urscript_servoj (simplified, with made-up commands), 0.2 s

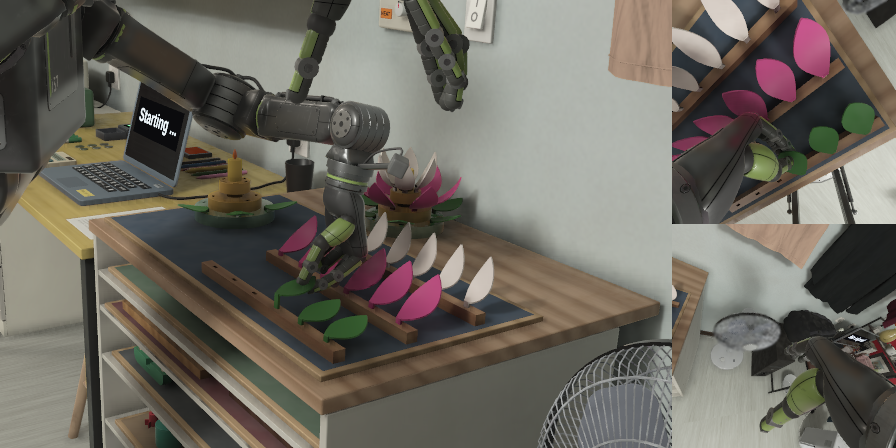R joints 80 79 -43 114 -98 93 -149, 422 -381 386, 0 -1 -100, 100 0 0, 96, tips 15 -12 123, 21 106 124, 4 106 125, -13 107 122, -28 104 102. L joints 53 26 -64 89 71 -97 84, 403 64 55, -68 -38 -63, -55 -31 78, 0, tips 15 -39 124, 24 -51 125, 6 -53 125, -10 -40 62, -21 -39 56. Torso joints 456. Base. Camera 334 -1085 493, 9 95 -29, 100 -8 4
right: servoj([1.3911, 1.3793, -0.7559, 1.9927, -1.7066, 1.6265, -2.5973])
right: rq_move(0)
right: set_thumb([0.015, -0.012, 0.123])
right: set_index([0.021, 0.106, 0.124])
right: set_middle([0.004, 0.106, 0.125])
right: set_ring([-0.013, 0.107, 0.122])
right: set_little([-0.028, 0.104, 0.102])
left: servoj([0.9244, 0.4612, -1.1256, 1.5448, 1.2372, -1.6848, 1.4633])
left: rq_move(255)
left: set_thumb([0.015, -0.039, 0.124])
left: set_index([0.024, -0.051, 0.125])
left: set_middle([0.006, -0.053, 0.125])
left: set_ring([-0.010, -0.040, 0.062])
left: set_little([-0.021, -0.039, 0.056])
set_torso([0.456])
set_base([0.000, 0.000, 0.0000])

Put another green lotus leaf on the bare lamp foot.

right: servoj([1.3915, 1.3797, -0.7556, 1.9941, -1.7061, 1.6270, -2.5965])
left: servoj([0.9505, 0.4966, -1.0713, 1.5542, 1.3323, -1.7494, 1.4504])
left: set_thumb([0.017, -0.055, 0.118])
left: set_index([0.021, -0.043, 0.122])
left: set_middle([0.006, -0.046, 0.122])
left: set_ring([-0.010, -0.040, 0.059])
left: set_little([-0.020, -0.039, 0.055])
set_base([0.000, 0.000, 0.0001])
